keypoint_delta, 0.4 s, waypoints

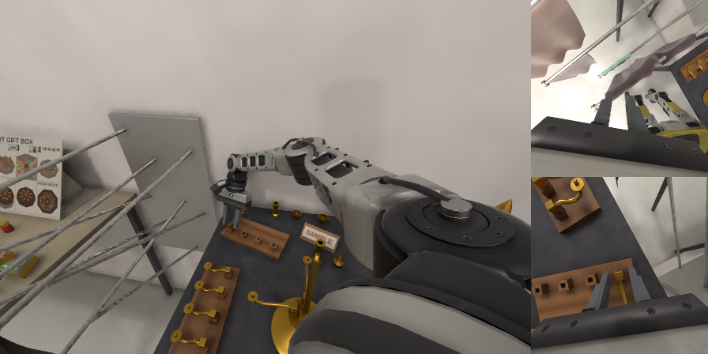R -119 512 504, -16 93 -34, -90 0 44, 33. L -418 188 -136, -11 98 17, 85 0 52, 24. Base. Head -51 33. Camera 559, 0 54 84, 100 0 0

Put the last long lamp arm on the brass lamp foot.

R500500500489500507511500496 L500500500 B500500500 E501500
